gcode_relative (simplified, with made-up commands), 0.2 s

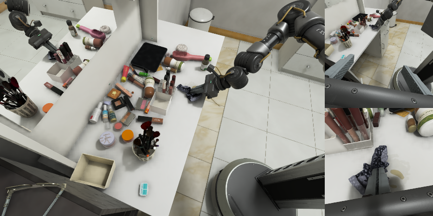R 289 -629 17, 56 -47 -68, -64 -77 0, 3. L 487 16 309, -30 -80 -53, -84 48 -25, 110. Camera 658 -264 663, -25 -45 -86, -90 44 3

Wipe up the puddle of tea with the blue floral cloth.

T1 G91 G1 X-10.1 Y-22.2 Z-0.9 A0.0 B0.0 C0.0 S0.0
T2 G91 G1 X0.0 Y0.5 Z0.0
